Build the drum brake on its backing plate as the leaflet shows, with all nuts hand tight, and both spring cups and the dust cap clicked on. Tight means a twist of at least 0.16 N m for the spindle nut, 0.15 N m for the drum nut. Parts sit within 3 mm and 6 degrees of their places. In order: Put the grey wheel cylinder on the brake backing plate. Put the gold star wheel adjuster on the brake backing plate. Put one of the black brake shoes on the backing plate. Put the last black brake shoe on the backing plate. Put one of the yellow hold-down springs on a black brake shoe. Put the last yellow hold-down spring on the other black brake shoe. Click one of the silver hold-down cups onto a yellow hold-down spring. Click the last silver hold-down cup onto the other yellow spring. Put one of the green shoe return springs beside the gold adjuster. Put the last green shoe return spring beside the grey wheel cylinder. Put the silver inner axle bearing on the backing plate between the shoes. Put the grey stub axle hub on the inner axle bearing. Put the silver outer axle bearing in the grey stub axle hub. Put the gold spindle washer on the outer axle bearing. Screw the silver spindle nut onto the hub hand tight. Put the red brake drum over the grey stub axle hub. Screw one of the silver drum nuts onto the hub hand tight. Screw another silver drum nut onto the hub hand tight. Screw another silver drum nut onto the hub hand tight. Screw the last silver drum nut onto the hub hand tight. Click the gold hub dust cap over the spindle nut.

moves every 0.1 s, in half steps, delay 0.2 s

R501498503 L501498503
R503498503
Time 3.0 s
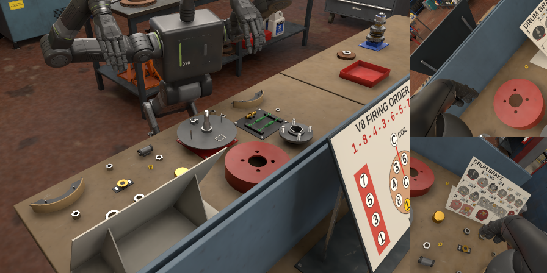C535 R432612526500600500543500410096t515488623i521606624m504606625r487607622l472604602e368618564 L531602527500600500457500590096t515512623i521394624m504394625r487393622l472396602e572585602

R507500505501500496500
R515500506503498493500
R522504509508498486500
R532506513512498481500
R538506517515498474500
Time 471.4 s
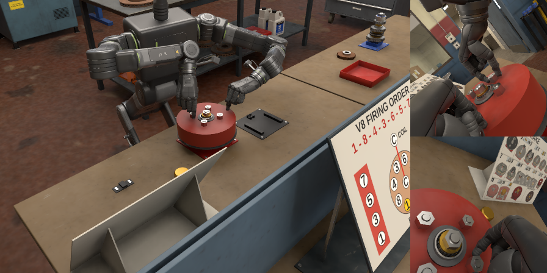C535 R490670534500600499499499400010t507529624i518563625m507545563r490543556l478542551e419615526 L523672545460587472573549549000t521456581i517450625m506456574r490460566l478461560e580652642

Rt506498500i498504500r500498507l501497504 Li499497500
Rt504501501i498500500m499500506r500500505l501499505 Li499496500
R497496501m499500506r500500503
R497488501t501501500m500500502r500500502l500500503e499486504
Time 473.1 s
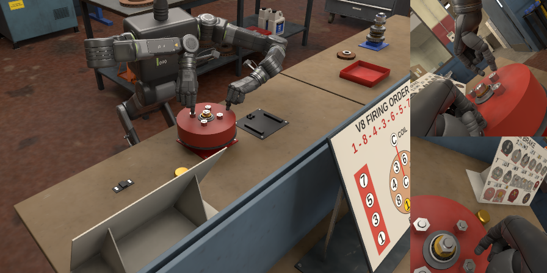C535 R490665534500600499499499400014t515526625i515568626m506543574r490540566l479539559e418607528 L524672546461587471571549550000t521456581i517449625m506456574r490460566l478461560e581652643

hold
Li499497500
hold
hold
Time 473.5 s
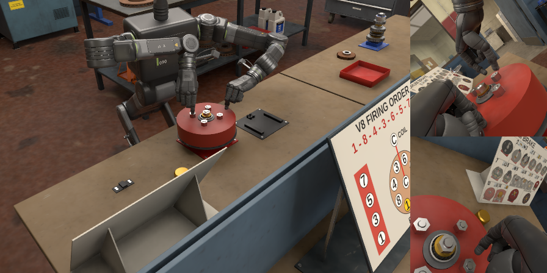C535 R490665534500600499499499400014t515526625i515568626m506543574r490540566l479539559e418607528 L522672547463587466566550556000t521456581i517449625m506456574r490460566l478461560e582651648

L496500505500494500500
L494502509498486499500
L490502513498480499500
L487500516500480500500
L488500514499486502500
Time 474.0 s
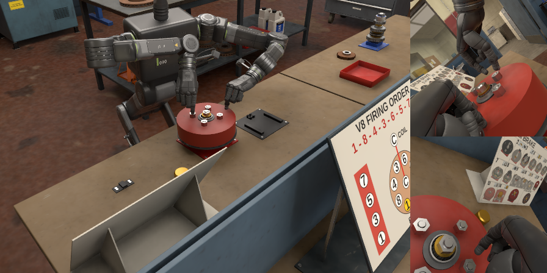C535 R490665534500600499499499400014t515526625i515568626m506543574r490540566l479539559e418607528 L522672548464586464563550559000t521456581i517449625m506456574r490460566l478461560e583650649

hold
Li499498500
hold
hold
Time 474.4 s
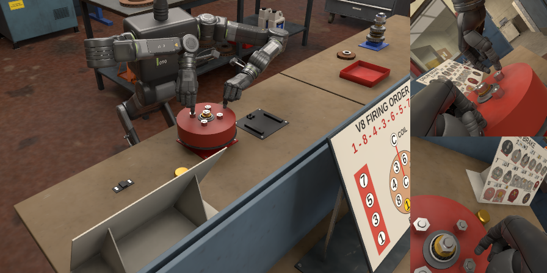C535 R490665534500600499499499400014t515526625i515568626m506543574r490540566l479539559e418607528 L521672550468586460557551564000t521456581i517449625m506456574r490460566l478461560e584648653

L494500504500492500500
L492500510500482500500i500499500
L485500516498478499500e507460516
L482500519498478499500e504468512
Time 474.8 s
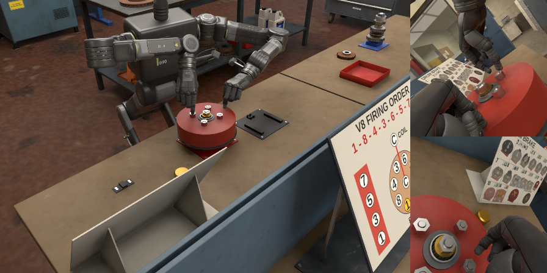C535 R490665534500600499499499400014t515526625i515568626m506543574r490540566l479539559e418607528 L521672550469586459554551566000t521456581i517449625m506456574r490460566l478461560e584647654

L484500513500484500500e503482508
Le500498500
hold
hold
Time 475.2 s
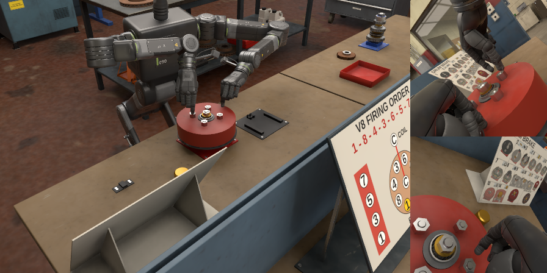C535 R490665534500600499499499400014t515526625i515568626m506543574r490540566l479539559e418607528 L519672552474585455545552572000t521456581i517450625m506456574r490460566l478461560e585641656

hold
L491502507500492500500i499497500
L485502511500482500500
L479502515500474500500
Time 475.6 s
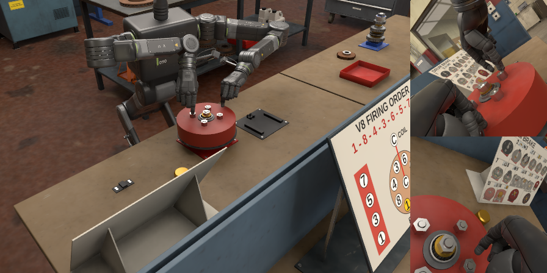C535 R490665534500600499499499400014t515526625i515568626m506543574r490540566l479539559e418607528 L519672552475585455545552573000t521456581i517450625m506456574r490460566l478461560e585641656

L478500513500472500500
L484500509498480499500
hold
hold
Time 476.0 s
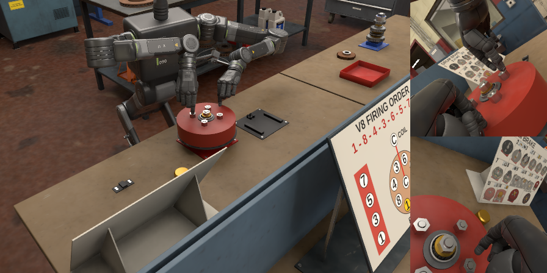C535 R490665534500600499499499400014t515526625i515568626m506543574r490540566l479539559e418607528 L516672554482585451532552579000t521456581i517450625m506456574r490460566l478461560e584650657

hold
L490500504500490500500
L482502508500478500500
L474502511498472499500
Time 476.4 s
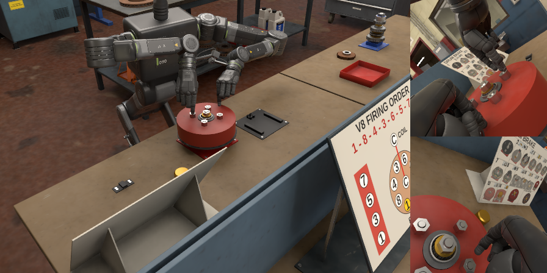C535 R490665534500600499499499400014t515526625i515568626m506543574r490540566l479539559e418607528 L515672554484585450531553579000t521456581i517450625m506456574r490460566l478461560e583652656

L471500512498470499500
L477500508500480500500
hold
L497500501500498500500
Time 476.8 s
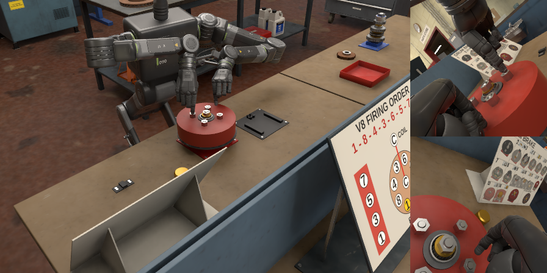C535 R490665534500600499499499400014t515526625i515568626m506543574r490540566l479539559e418607528 L512672556492584447518553583000t521456581i517449625m506456574r490460566l478461560e580659651

hold
hold
L493500501500492500500i499497500
L487500501500486500500
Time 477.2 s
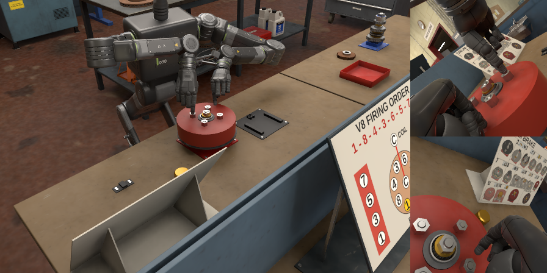C535 R490665534500600499499499400014t515526625i515568626m506543574r490540566l479539559e418607528 L511672556494584447514554583000t521456581i517450625m506456574r490460566l478461560e579661649

L481500503500480500500
L476500506500478500500
L474500507500476500500
L476500506500478500500
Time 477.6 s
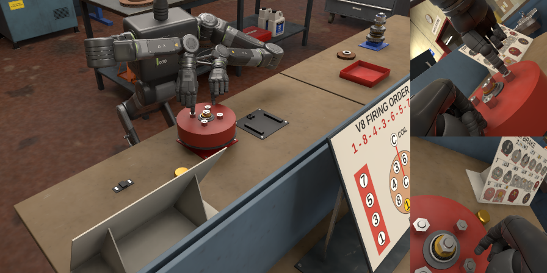C535 R490665534500600499499499400014t515526625i515568626m506543574r490540566l479539559e418607528 L509672557499584446505554584000t521456581i517450625m506456574r490460566l478461560e577664645

L483500504500486500500
hold
hold
hold
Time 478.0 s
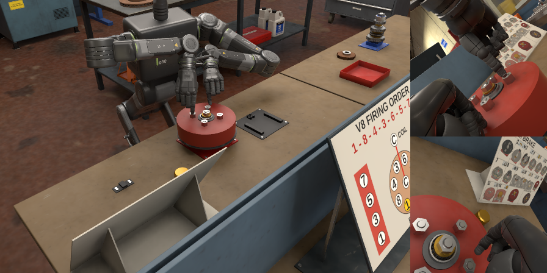C535 R490665534500600499499499400014t515526625i515568626m506543574r490540566l479539559e418607528 L506672557506584446495554584000t521456581i517450625m506456574r490460566l478461560e572668635

L491500501498492499500
L483500500497482501500e471512458
L477500499499476502500
L475500499500474500500
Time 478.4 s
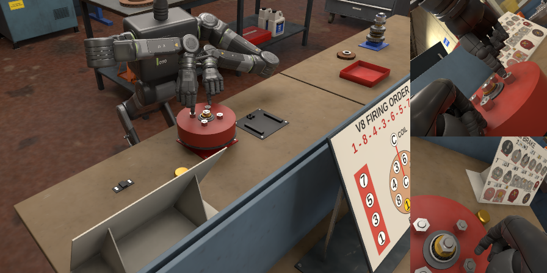C535 R490665534500600499499499400014t515526625i515568626m506543574r490540566l479539559e418607528 L505672557507584446492555583000t521456581i517449625m506456574r490460566l478461560e571669634

L474500500501474498500
L474500500501476498500
L483500500500484500500
hold
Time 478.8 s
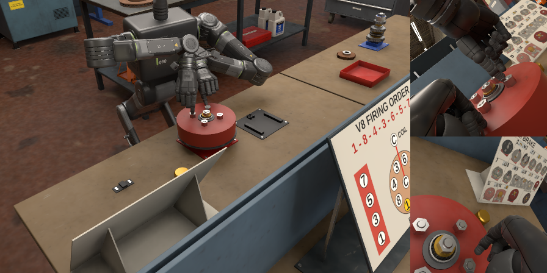C535 R490665534500600499499499400014t515526625i515568626m506543574r490540566l479539559e418607528 L501672557516584447478555581000t521456581i517450625m506456574r490460566l478461560e561672622

hold
hold
L497506501500498500500
L495512502500496500500
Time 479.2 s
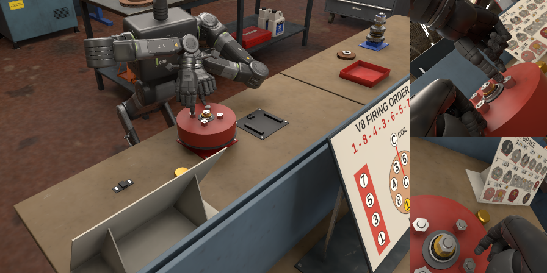C535 R490665534500600499499499400014t515526625i515568626m506543574r490540566l479539559e418607528 L500672557519583448474555579000t521456581i517450625m506456574r490460566l478461560e557673617

L487510501501490498500
L484510498503484499500i500498500e451530476
L486508497503486499500e455532484
Li500500499e476522495
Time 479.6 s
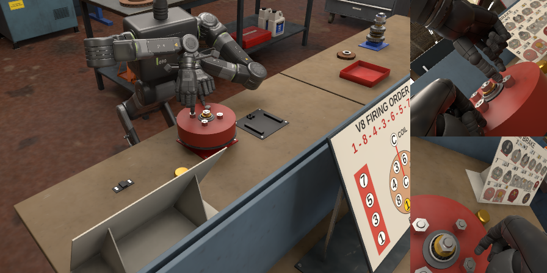C535 R490665534500600499499499400014t515526625i515568626m506543574r490540566l479539559e418607528 L499672557521583449470556577000t521456581i516447626m506456574r490460566l478461560e554674616

Li500501499
Li500501499
Li500501499
R500490494500498500500t500495500i500505500 L502498501502502501500i500501499
R497476480500492500500t500489500i500510500 L504480501502506501500
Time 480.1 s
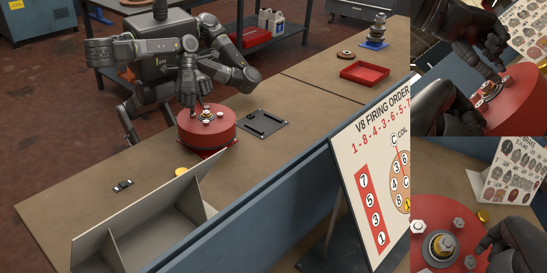C535 R489665534500600499499499400014t515526625i515568626m506543574r490540566l479539559e418607528 L497672557524583450467556576000t521456581i516448626m506456574r490460566l478461560e549678613

R492468456500484500500t500484500i500515500 L512468503502514501500i500501499
R486468432500474500500t501484500i500516500 L525466503500526500500i500499500
R483476413500466500500t500489500 L535472505500536500500i500499500
R482484405500462500500 L537478504500540500500i500499500
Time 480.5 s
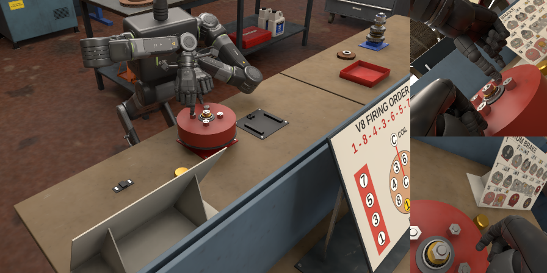C535 R489661530500600500504500400029t515516625i515578626m506543574r490540566l479539559e414606528 L498670557521584450470555578000t521456581i517452624m506456574r490460566l478461560e550677614

R483496403498462499500 L538478502500540500500i500499500e583472589
R483506403498462499500 L538478498499540502500i500499500e576464591
R482520405500462500500 L536478495499542502500i500499500
R482534405501462498500e461534500 L535480493501542503500i500499500
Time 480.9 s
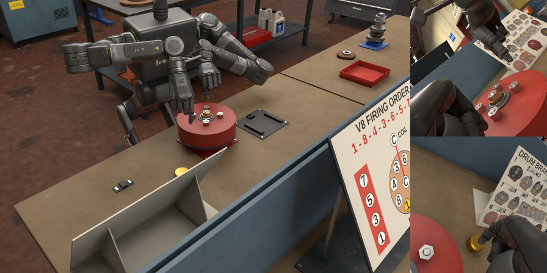C535 R486658511500600500528500404046t515505625i515588626m506543574r490540566l479539559e400611527 L505665557509584447491554584000t521456581i518454624m506456574r490460566l478461560e565673628

R483548407501464498500 L534480490501540503500i500499500
R482558411498466499500 L535480488499540502500
R486572428498472499500 L543478496500532504500i500499500
R490582449499480497500 L551474512506514507500
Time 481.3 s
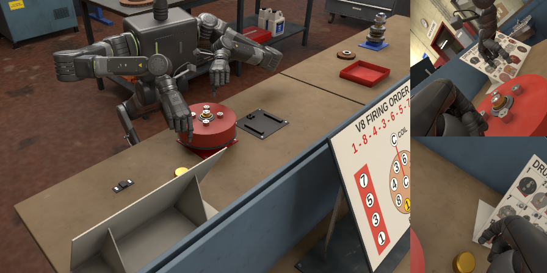C535 R483663494500600501549501413046t515505625i515588626m506543574r490540566l479539559e391618527 L510662556495585447511553584000t521456581i518454624m506456574r490460566l478461560e577665644

R496580473501488498500 L557476529513496510500
R499566491 L556480542520482508500i499500500
R500542500e505512498 L557480546525474508500
L556480548525470508500i500498501
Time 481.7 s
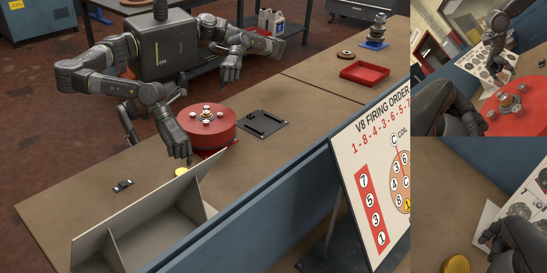C535 R480680480500600501564500423046t515505625i515588626m506543574r490540566l479539559e390626526 L520657557484586452522551583000t521456581i518455624m506456574r490460566l478461560e582656656

L557480546526468506500i500498501
L556484548526468504500i500498501
L555482546525468503500
L557482546523466503500
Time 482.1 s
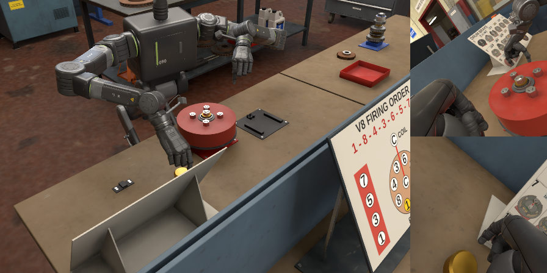C535 R480685480501600500565500424046t515505625i515588626m506543574r490540566l479539559e390628526 L532654567487592464502536593000t521456581i518453624m506456574r490460566l478461560e584649664

L555482546523466501500
L556480548522468498500e503464520
L556480548522468498500
R499498502 L556482548522466498500
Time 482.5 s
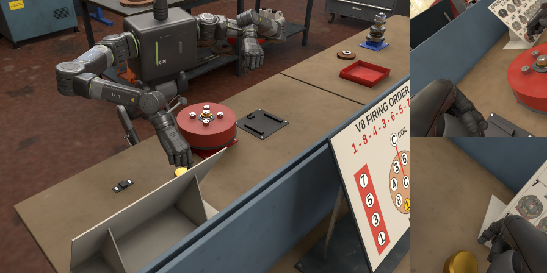C535 R480685480501600500565500424046t515505625i515588626m506543574r490540566l479539559e391628526 L543651576491597477479521596000t521456581i518452625m506456574r490460566l478461560e585643669

L553484545523466496500
L553484545521468496500
L547484538517472494500
L537486532513478494500
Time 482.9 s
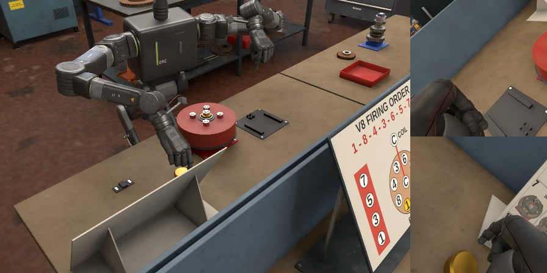C535 R480685480501600500565500424046t515505625i515588626m506543574r490540566l479539559e391628526 L555648586496599490458507590000t521456581i518452625m506456574r490460566l478461560e586637672

L522492520510486496500
hold
hold
hold
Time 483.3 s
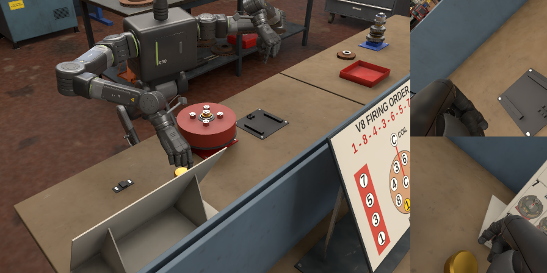C535 R481685480501600500565500424046t515505625i515588626m506543574r490540566l479539559e391628526 L563646593500600500444500583000t521456581i518452625m506456574r490460566l478461560e585634673

R499516502497500501500
R500536504
R500548504 L499498502
R499540502
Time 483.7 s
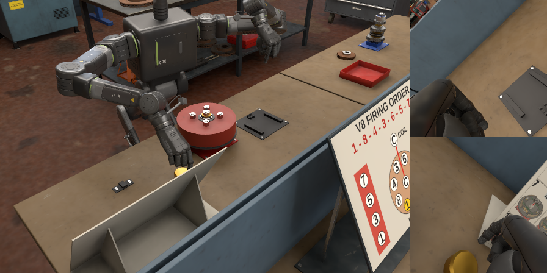C535 R481686480500600500564500424046t515505625i515588626m506543574r490540566l479539559e391628526 L563646593500600501444499583000t521456581i518452625m506456574r490460566l478461560e586634673

R498524499
hold
hold
R499496502
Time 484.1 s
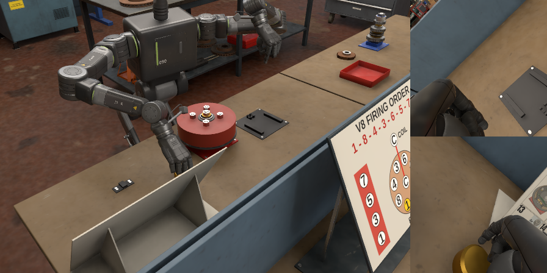C535 R481694480500600500565500424046t515505625i515588626m506543574r490540566l479539559e391632525 L563646593500600501444499583000t521456581i518452625m506456574r490460566l478461560e586634673

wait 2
Rt500501500i500498500
Rt500503500i500496500
hold
Rt500503500i500496500
Rt500503500i500496500
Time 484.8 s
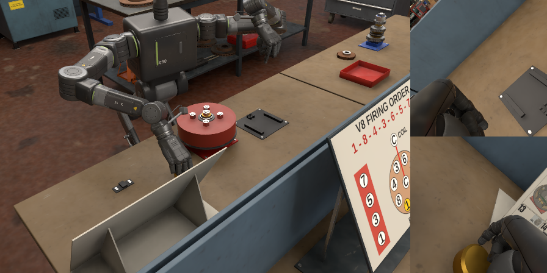C535 R481695480500600499565500424044t515506625i515587626m506543574r490540566l479539559e391632525 L563646593500600501444499583000t521456581i518452625m506456574r490460566l478461560e586634673

Rt500503500i500496500
Rt500503500i500495500
Rt500503500i500495500
Rt501503500i500495500
